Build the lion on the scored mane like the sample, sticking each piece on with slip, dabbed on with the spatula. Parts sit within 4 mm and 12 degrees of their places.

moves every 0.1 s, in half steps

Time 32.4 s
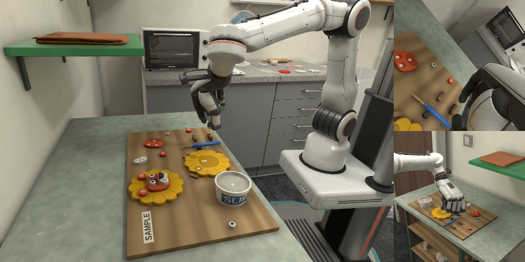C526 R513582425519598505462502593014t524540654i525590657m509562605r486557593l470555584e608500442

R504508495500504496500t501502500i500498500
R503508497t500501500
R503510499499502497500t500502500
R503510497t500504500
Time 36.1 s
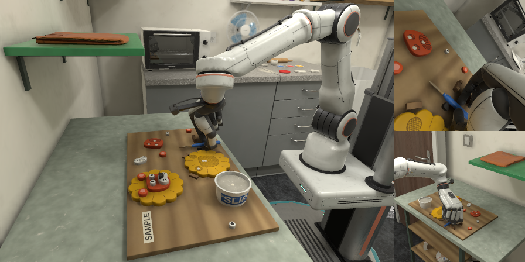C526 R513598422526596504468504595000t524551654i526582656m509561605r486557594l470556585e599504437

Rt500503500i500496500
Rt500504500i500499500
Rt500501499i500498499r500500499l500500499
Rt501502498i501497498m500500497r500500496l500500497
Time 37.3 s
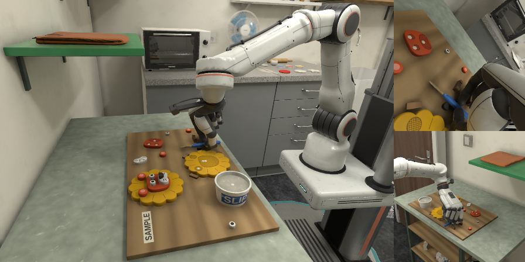C526 R513598422526596504468504595000t524552654i526580656m509562593r486558583l470558575e599504437

R502494501r499502498
R502486501
R502468501501498498500t500503499m500501500
R503454499502494495500i500497499
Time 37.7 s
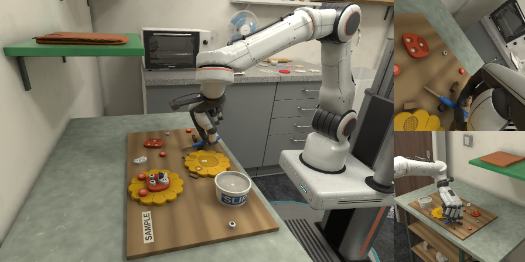C526 R514593422527596505467504594000t524552654i526580656m509563591r486560582l469559574e600503437

R503454493506488487500m500500501l500500501
R503460484511480481500t500504498i500496498
R505474480512476477500t501505498m500500499r500501499l500500499
R505484480515476476500t501506498i501495498m500501498r500501498
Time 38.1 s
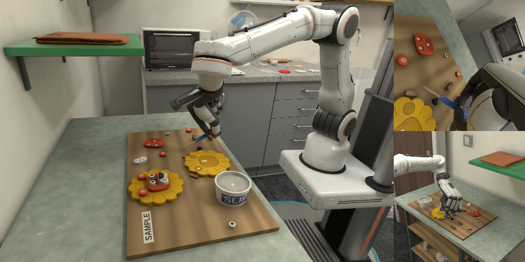C526 R515585419538591517454503589000t524553654i526580657m509563591r486560581l469559574e597505434

R506488481517476477500t501506497i501494497m500501498l501501498
R507488479517474477500t501507497i501493497
R506488481516476479500i501493496m500500499r500501499
R507492484515480481500
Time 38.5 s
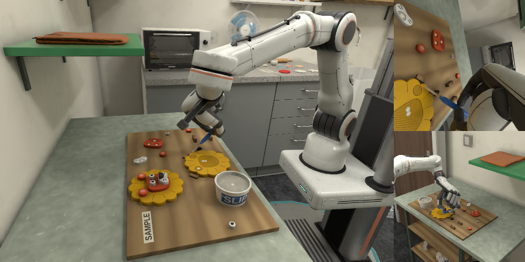C526 R516582415548580536439501579000t524553655i526580657m509564589r486561580l469560572e593509428

R508496486513484486500
R507500490509488491500
R503502497504494495500t501505498i501495498
Rt501503498i501497498
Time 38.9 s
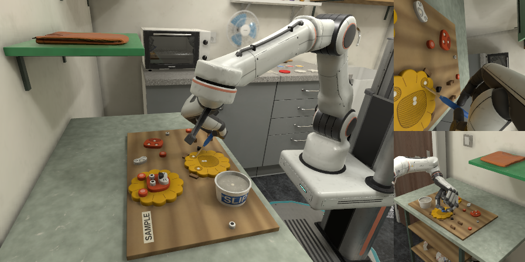C526 R517582413549575544433500574000t524552655i526580657m509564589r486561580l469560572e592511425

Rm500500501r500499501l500499501
Ri500497499m500499502l501499502
R501496503m500499503r500499502
R503492503492504507500
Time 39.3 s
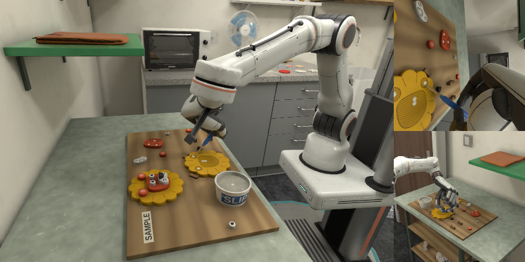C526 R517582413549576543433500575000t525552655i526580657m509563592r486560582l469559574e591511425

R504490506486508518500
R505486513484510526500i501497498
R503486519485512528500
R500490520491512525500t501505498i501496497m500501499r500500499
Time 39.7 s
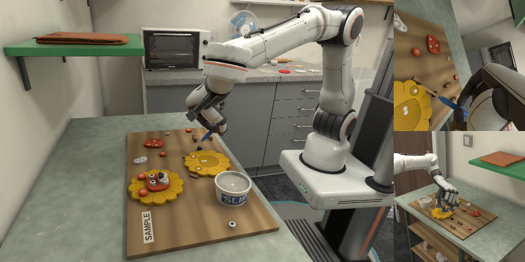C526 R517580416537588531440497580000t525552654i526580657m509563592r486560582l469558574e598505431

R497498521500514520500t500503499i500497499
R496502524504516520500
R493502530505518524500t500504498m500500501
R492502533506520527500i501496498m500499500
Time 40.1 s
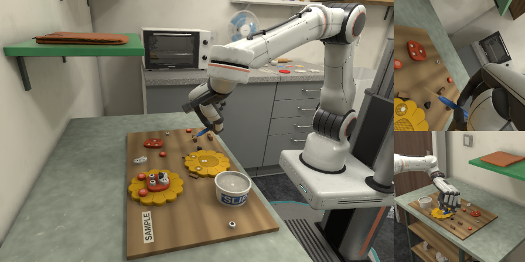C526 R515581421525592529452486587000t524552654i526580657m509564592r486560582l469558574e601504434

R492502533507522527500i501497498
R492504533510522526500i501496497m500500499l500500499
R492506533512522527500t501505498i501495497m500501499r499501498l500501499
R490510533514520526500t501506497m500501498l500501499
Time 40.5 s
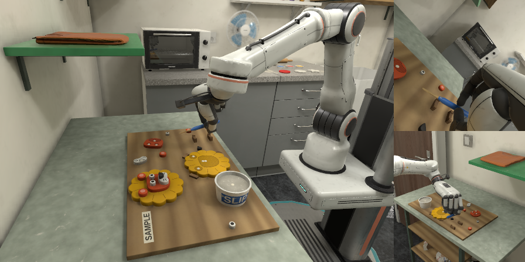C526 R512583428511594533473471592000t524552655i526580656m509564591r486561581l469559573e601503434

R491516529514516522500t501507497i501494497
R495528522509512515500i501493497l500500499
R499534513505506509500t501505498i501495498
R501524507i501496498
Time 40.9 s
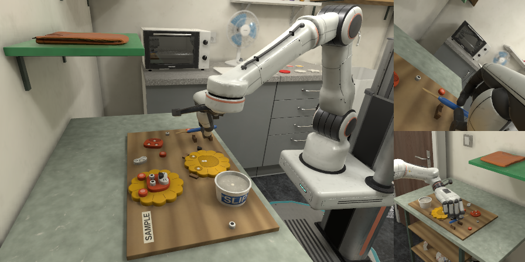C526 R510589432504592538483463591000t525552655i526580657m509564589r485561580l468559572e598505433

R501508503t500504498i500497498
Rt501505498i500496498l501500500
R502498501t501503498i500497498m500500501r500500501l501500501
R502498501499500502500m500499502l501499502
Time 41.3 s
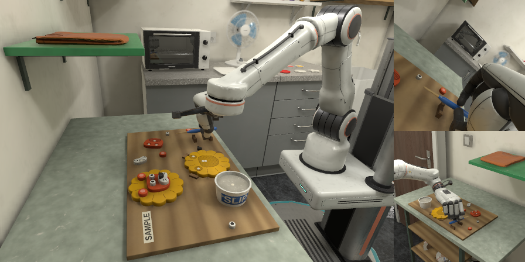C526 R510589432504592538483463591000t525552655i526580657m509564590r485561580l469559573e598505432

R501504498498498510500r500499502
R501508498497498516500m500500502
R503512499496498514500
R504512502498498510500
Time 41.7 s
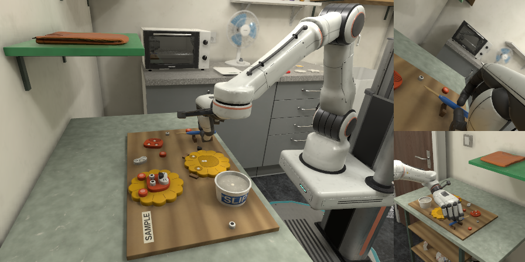C526 R509592432495593537485463592000t525552654i526580656m509563592r486560582l469558574e600504433

R504510502499498506500
R502510501
R501508503t500503499
R501506503
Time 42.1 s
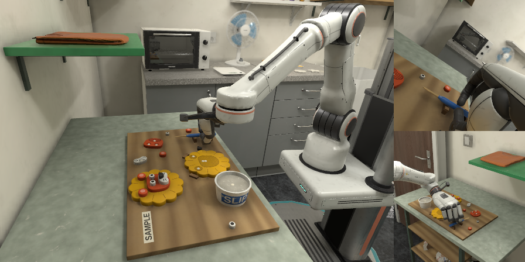C526 R509594432493593537485463592000t525552654i526580656m509563592r486560582l469558574e601504433

Rt500503499
hold
Rt500501500i500499500
Rt500499500i500501500
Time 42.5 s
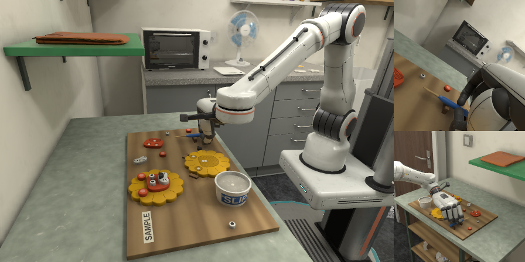C526 R509594432493593537485463592000t525553654i526580657m509564592r486560582l469558574e601504433

Rt500498500
Rt500497500i500502500
Rt500497500i499503500
Rt500496500i499504500
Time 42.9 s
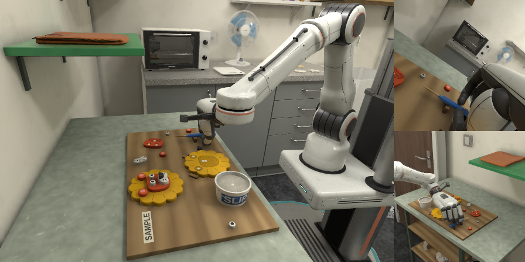C526 R509594432493593537485463592003t525549654i525583657m509564592r486560582l469558574e601504433

Ri500504500m500499504r500499503l500499502
Ri500502500m500499508r500500505l500500504
Ri500501500m500499510r500499506l500500505
Rm499499508r500500505l501500504
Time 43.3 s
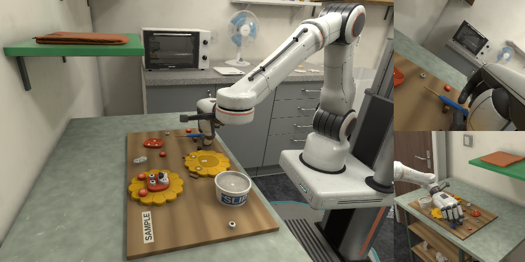C526 R509594432493593537485463592006t525547654i525586657m509562601r486559588l468558579e601504433

hold
Rm500500503r500500503l501500502
Rr500500503l500500502
hold
Rr500499502l500499502
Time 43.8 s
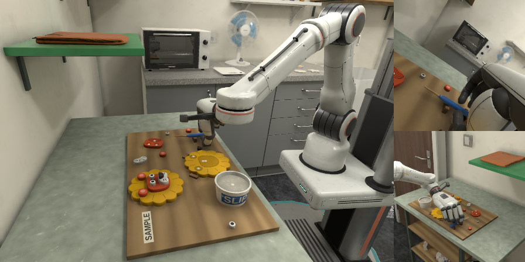C526 R509594432493593537485463592006t525547654i525587657m509562605r486559592l469557582e601504433

R501494503l501499501
R501486503r500499501l501499501
R500470504498496499500r500499501l501499501
R499456508497490497500t500497501i500503500
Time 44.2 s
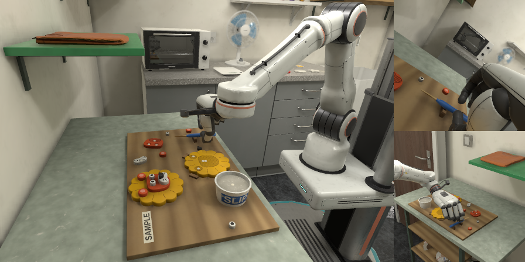C526 R509590432493593536483464591006t525547654i525587657m509562605r486557594l469556584e602503434

R493460516494482493500l501499501
R489476524492474490500t500497500
R488488527490468489500
R488494527490468489500
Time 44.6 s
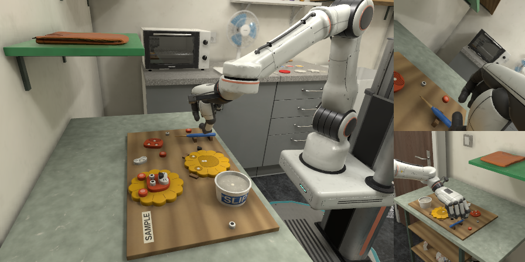C526 R506585437494596528461472588011t525543655i525590657m509562605r486557594l470555584e610500442

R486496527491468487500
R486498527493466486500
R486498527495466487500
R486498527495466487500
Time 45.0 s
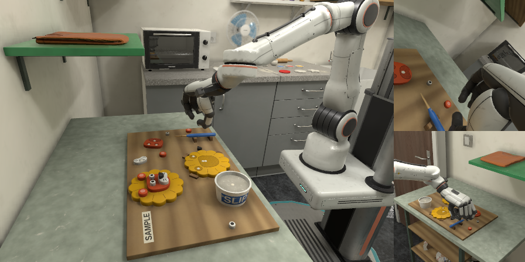C526 R503585442499597522437482576011t525543655i525590657m509562605r486557594l470555584e617498448

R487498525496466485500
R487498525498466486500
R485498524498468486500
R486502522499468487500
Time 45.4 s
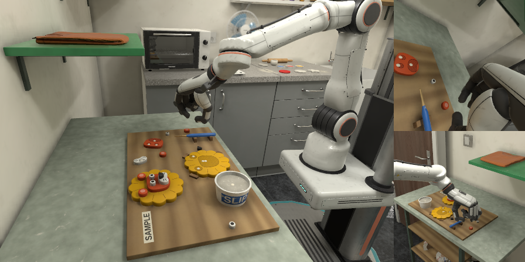C526 R500585447506598521418492557011t525543655i525590657m509562605r486557594l470555585e620497451

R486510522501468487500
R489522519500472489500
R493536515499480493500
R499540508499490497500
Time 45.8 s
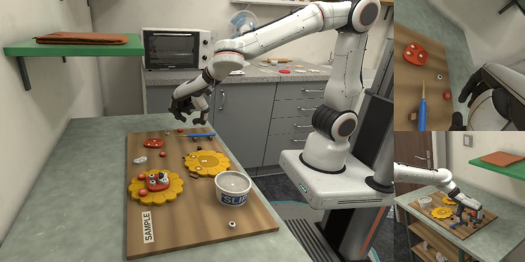C526 R498591450509597523409499541011t525543655i525590657m509562605r486557594l470555585e620497451

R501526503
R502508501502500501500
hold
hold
